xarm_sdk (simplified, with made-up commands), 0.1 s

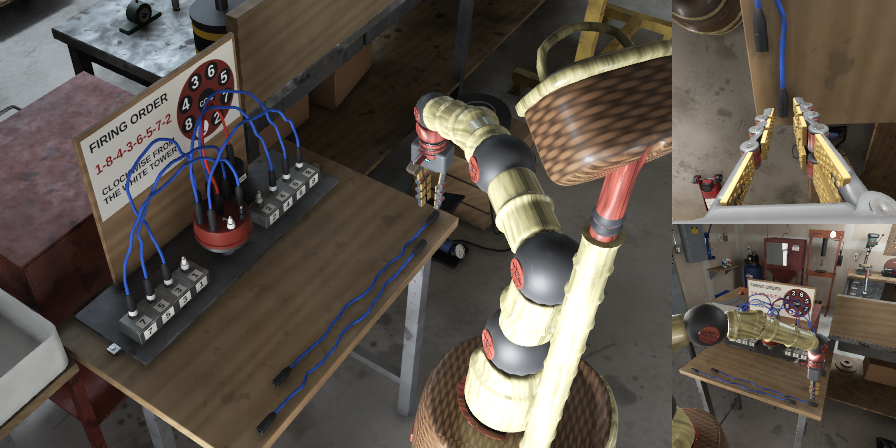R 308 -522 83, -4 -7 -100, 96 -28 -2, 24. Base. Camera 52 937 1440, 23 -67 -70, -95 -32 0
arm.set_servo_cartesian([307.8, -522.1, 82.7, -178.9, 4.7, 73.8])
arm.set_gripper_position(158)
base.move(0.0, 0.0, 0.0)

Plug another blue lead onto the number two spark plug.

arm.set_servo_cartesian([303.2, -526.0, 81.9, -180.0, 4.4, 70.9])
base.move(0.1, 0.0, 0.0)
